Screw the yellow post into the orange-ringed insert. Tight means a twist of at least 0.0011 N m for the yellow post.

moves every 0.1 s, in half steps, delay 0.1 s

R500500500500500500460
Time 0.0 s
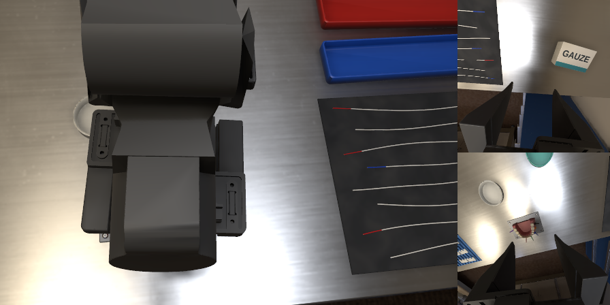C568 R496616289501600499600499500075 L644619291499600499600501502075

R505504507498502500460
R513508515494504499460
R521518536490504497469
R529526557
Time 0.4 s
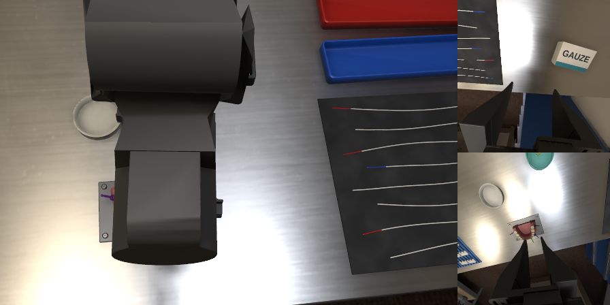C568 R497617292501600499600499500014 L644619291499600499600501502075

R535538576490506497500
R536548586
R535554590492506497500
R533558590494506497500
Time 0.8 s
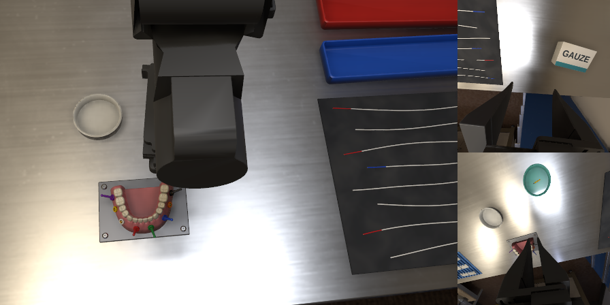C568 R502623308501600499600499500014 L644619291499600499600501502075

R530554581496504498500
R525548569498502498500
R518534546498502498500
R512520521
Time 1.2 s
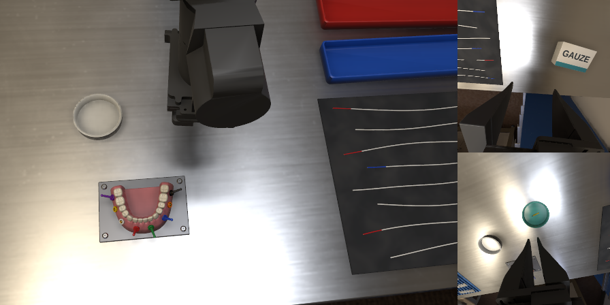C568 R505631321501600501600499501014 L644619291499600499600501502075

hold
hold
R505502494496498498500
R502502496498478498500
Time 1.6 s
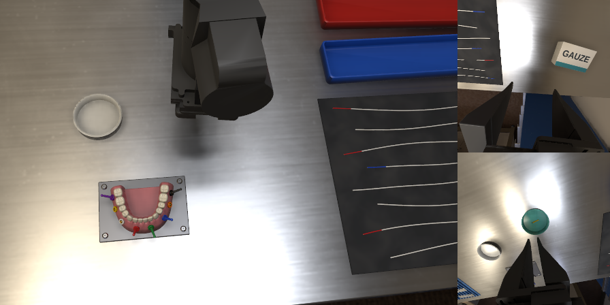C568 R505632322501600500600499500014 L644619291499600499600501502075

R502502498498452496500
R502504500498428496500
R502506502496410496500
R504508502496398496500
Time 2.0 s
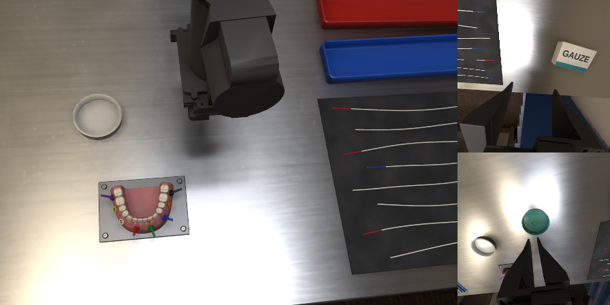C568 R506632323502600500597498523014 L644619291499600499600501502075

R506510501494388495500
R508512501494380495500
R510514499494376495500
R510512501494374495500
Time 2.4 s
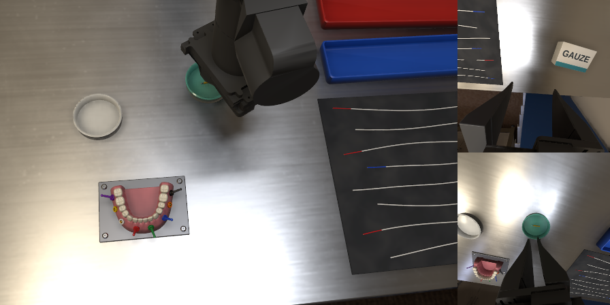C568 R507634324503600501573497569014 L644619291499600499600501502075

R510512501495374493500
R510512501495376493500
R510512501495380493500
R508512501494388495500
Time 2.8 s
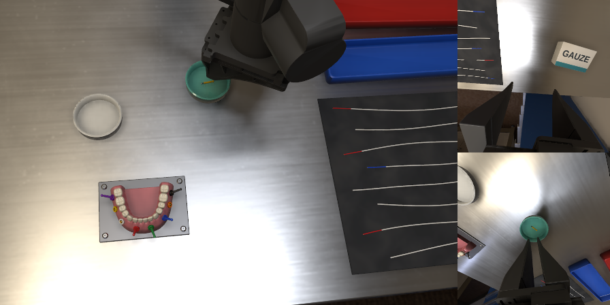C568 R508636326505600501525497597014 L644619291499600499600501502075

R508512499494400495500
R506510501494418495500
R506508501496438496500
hold
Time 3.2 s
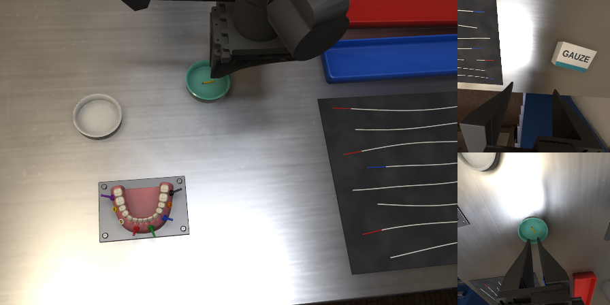C568 R509637327505600502484499599014 L644619291499600499600501502075

R504502498498474498500
hold
hold
R502508496500496498500
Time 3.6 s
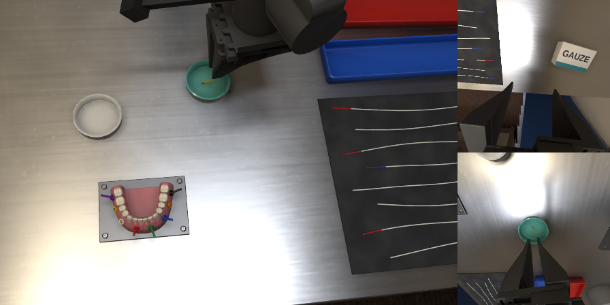C568 R509637327506600502475500597014 L644619291499600499600501502075

R501514494502498496500
R501522494504498496500
R501526492506496497500
R503526494
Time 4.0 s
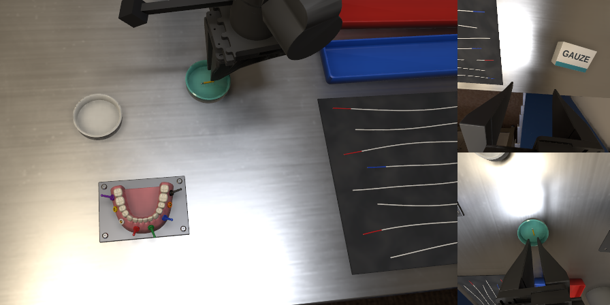C568 R508640327506600504475497597014 L644619291499600499600501502075

R503522494504496496500
R503520494
R503516494
R504514498
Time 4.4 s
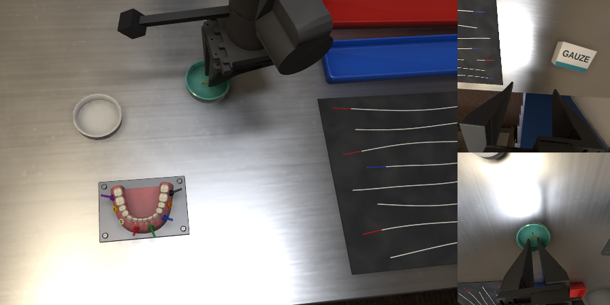C568 R508643327506600507474495597014 L644619291499600499600501502075

R504510498500498498500
hold
hold
hold
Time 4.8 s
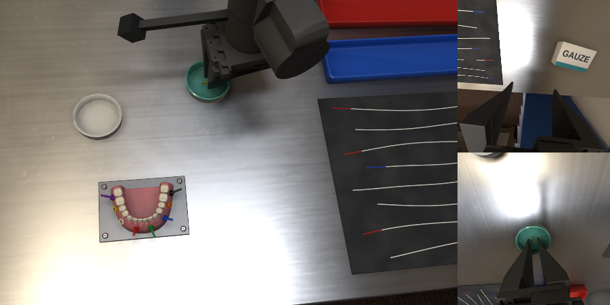C568 R508644327506600507474495596014 L644619291499600499600501502075

R504502498
hold
hold
R504504498
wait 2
R504504498500498498497
hold
R502504500500498498497
hold
